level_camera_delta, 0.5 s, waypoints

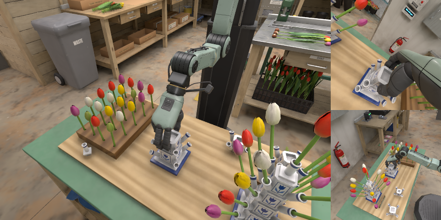R 9 499 419, 1 100 0, -53 0 -85, 55, tips 20 18 149, 31 91 150, 8 92 150, -13 52 68. Camera 1431, -1 66 76, 100 2 0

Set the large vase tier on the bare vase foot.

R500501500500500500517t500491500i500510500m500510500r500497505
